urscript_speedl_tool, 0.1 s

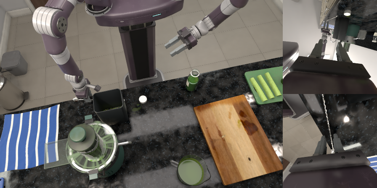R -352 980 491, 0 100 0, -4 0 -100, 26. L 85 807 653, -85 33 -40, 42 -1 -91, 46. Camera 1006, -6 89 46, 100 7 0

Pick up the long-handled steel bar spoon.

speedl(in_tool([-0.010, -0.002, 0.020, 0.00, 0.00, 0.00]), a=5) # right
rq_move(184) # right
speedl(in_tool([0.000, 0.000, 0.000, 0.00, 0.00, 0.00]), a=5) # left
rq_move(131) # left
